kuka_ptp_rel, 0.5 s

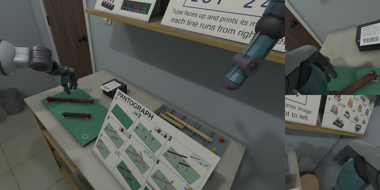R joints 149 38 -81 117 -92 115 -78, 590 -99 521, 0 -1 -100, 87 -50 0, 119, tips 21 -14 152, 30 130 154, 6 130 155. L joints 120 115 -104 126 47 -68 74, 428 681 111, 1 0 -100, -62 -79 0, 31, tips 21 -32 153, 34 -83 154, 9 -83 154. Torso joints 435. Base. Camera 334 -136 609, 48 66 -58, 83 -56 6

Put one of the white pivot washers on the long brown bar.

L: PTP_REL {A1 -0.01, A2 -0.02, A3 -0.02, A4 -0.05, A5 0.01, A6 0.03, A7 -0.01}
L: GRIP(81.1)
L: SET_thumb({thumb_x 0.8, thumb_y 45.1, thumb_z -1.0})
L: SET_index({index_x -7.6, index_y -46.2, index_z -0.9})
L: SET_middle({middle_x -0.1, middle_y 29.6, middle_z -55.5})
